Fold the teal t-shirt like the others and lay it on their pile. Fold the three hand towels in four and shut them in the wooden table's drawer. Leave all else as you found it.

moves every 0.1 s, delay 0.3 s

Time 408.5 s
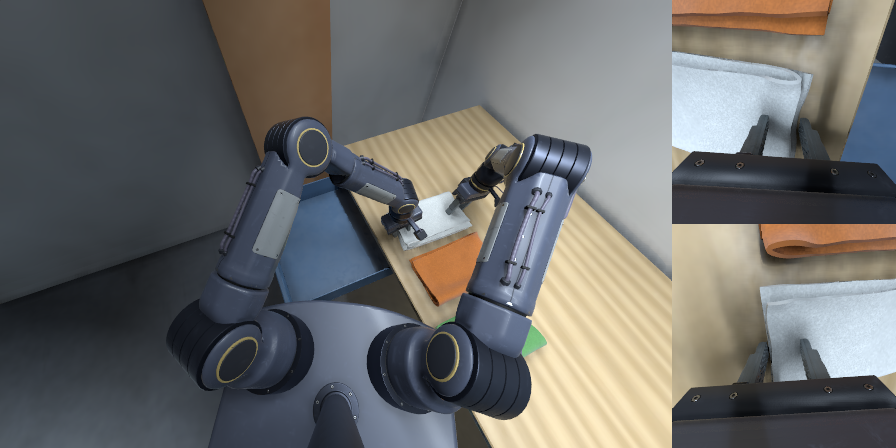C561 R602688366478597492410477463038e585580319 L554688347521597508410523463039e484579330 E506560

R499501499500500500494 L499503499500500500493
R498502498499500501500 L500503500501500499500
R497502498499500503490 L502502500501500498490
R497501498499500503500 L503502501501500497490
R498501498499501503493 L501502500501500497490
R497502498499500503500 L501502500502500497500
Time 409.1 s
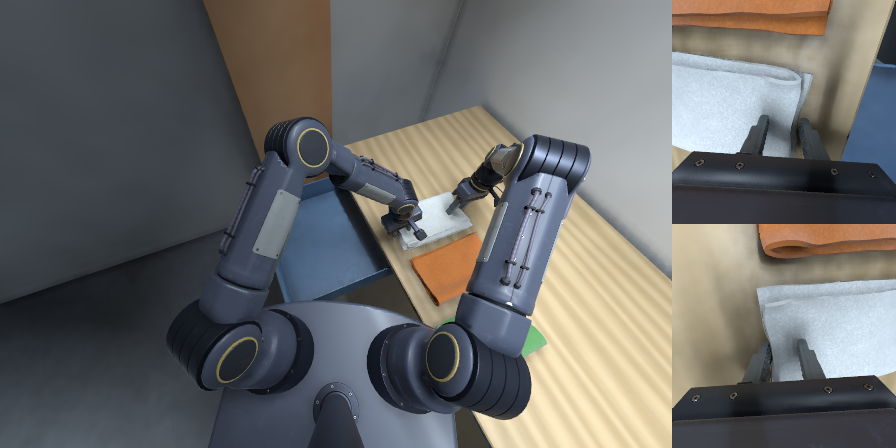C561 R602688366478597491410476463034e585581319 L554688347522597509410524464036e484579330 E506560

R497502497499500503490 L501503500501500497492
R496501497499500503490 L501502500501500497500
R496501497498500503491 L501502500501500497492
R496501497498500503491 L502501501502500497492
R495501497498500503492 L502501501501500497494
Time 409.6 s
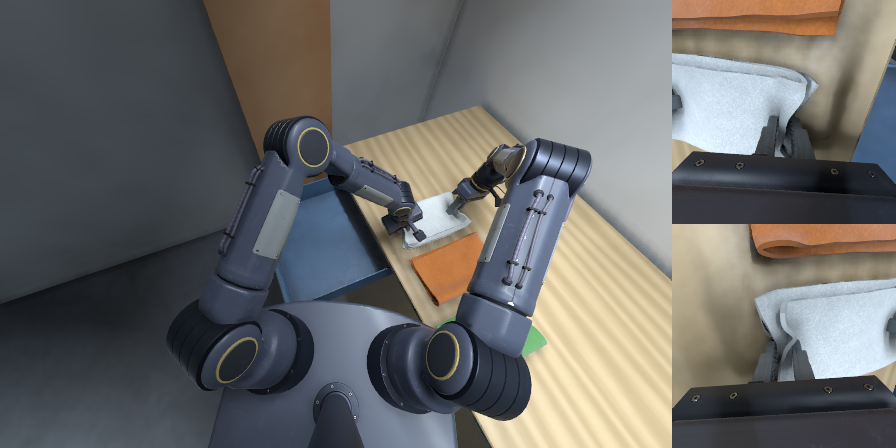C561 R600688366471595489412468464018e587583319 L557688348529595512412532465016e484578329 E506560

R495501497499500503492 L502501500501500497494
R496501497499500502492 L502501500501500497495
L501501500501500498495
L500502500500500499495
L499502499500500500500
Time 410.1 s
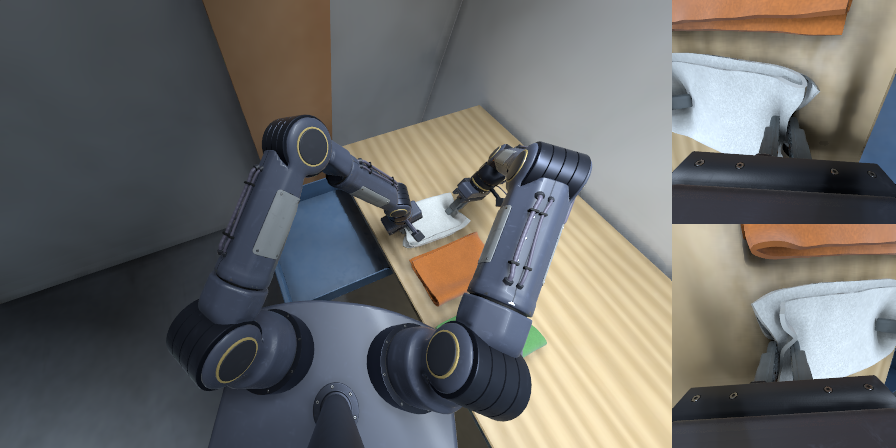C561 R598688365465593486414462465015e589585318 L558688349535593514414537465011e484577329 E506560

R498502499
hold
hold
hold
R497499498 L500499500
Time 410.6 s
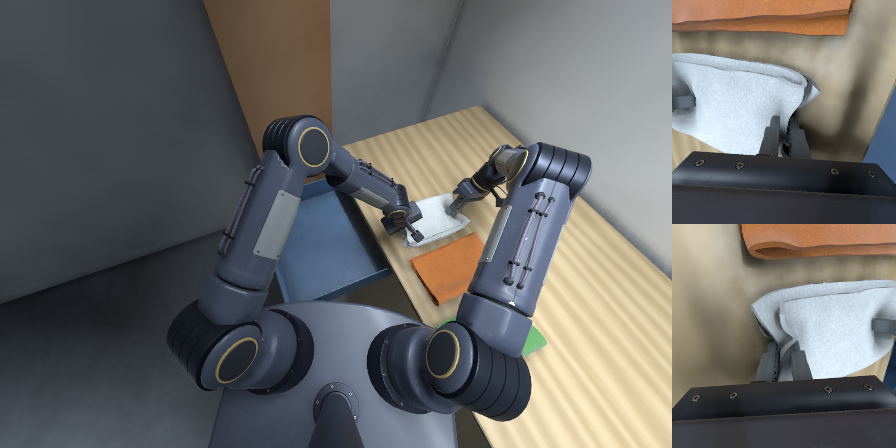C561 R598687365464592486415461465015e589585319 L558688349536592514415539466010e484577328 E506560

R497495498500501500500 L500495500
R496490499 L499490500
R496485499 L498486501
R495483499500501500500 L497483502
R494483498500502501500 L496483502500501500500
R493484498499503501500 L495483502501503500500
